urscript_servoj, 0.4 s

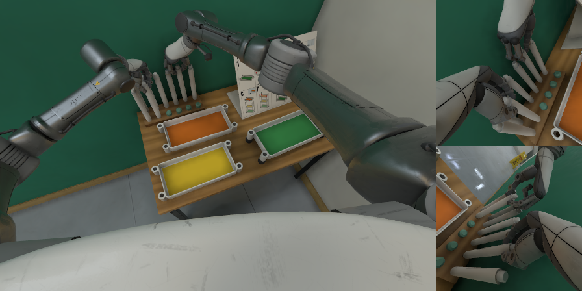R joints 73 11 -60 46 92 -52 -72, 794 97 213, 36 7 -93, -19 98 0, 14, tips 16 36 134, 26 67 135, 6 67 135, -11 44 64. L joints 39 45 -43 103 37 -68 37, 702 228 214, 1 2 -100, -96 28 0, 14, tips 16 -35 134, 26 -65 135, 6 -67 135, -11 -44 65. Torso joints 692. Base. Head -6 61. Camera 123 -4 752, 47 -5 -88, -10 -100 0
servoj([1.2828, 0.1854, -1.0388, 0.7961, 1.6103, -0.9074, -1.2630]) # right
rq_move(220) # right
set_thumb([0.016, 0.036, 0.134]) # right
set_index([0.026, 0.067, 0.135]) # right
set_middle([0.006, 0.067, 0.135]) # right
set_ring([-0.011, 0.044, 0.064]) # right
servoj([0.6863, 0.7838, -0.7544, 1.7908, 0.6454, -1.1886, 0.6427]) # left
rq_move(220) # left
set_thumb([0.016, -0.035, 0.134]) # left
set_index([0.026, -0.065, 0.135]) # left
set_middle([0.006, -0.067, 0.135]) # left
set_ring([-0.011, -0.044, 0.065]) # left
set_torso([0.692])
set_base([0.000, 0.000, 0.0000])
set_head([-0.0988, 1.0695])

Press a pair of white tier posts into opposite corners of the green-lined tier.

servoj([1.2499, 0.3697, -1.0875, 1.1451, 1.4749, -0.8774, -0.9234]) # right
rq_move(255) # right
set_thumb([0.018, 0.063, 0.124]) # right
set_index([0.023, 0.052, 0.130]) # right
set_middle([0.006, 0.054, 0.129]) # right
set_ring([-0.011, 0.046, 0.060]) # right
servoj([0.7410, 0.7907, -0.7518, 1.8741, 0.7232, -1.2485, 0.6032]) # left
rq_move(255) # left
set_thumb([0.017, -0.057, 0.126]) # left
set_index([0.024, -0.056, 0.132]) # left
set_middle([0.006, -0.057, 0.131]) # left
set_ring([-0.011, -0.045, 0.061]) # left
set_base([0.000, 0.000, 0.0001])
